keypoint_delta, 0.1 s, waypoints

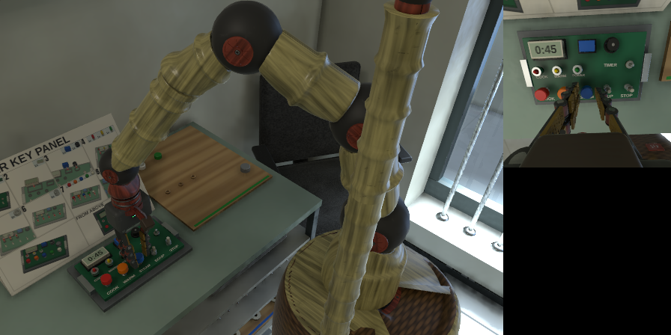R -260 883 743, 1 100 0, 70 0 72, 31. Base. Camera 946, 1 63 78, 100 -2 0

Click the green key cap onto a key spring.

R501494501495500499501500505 B500500500
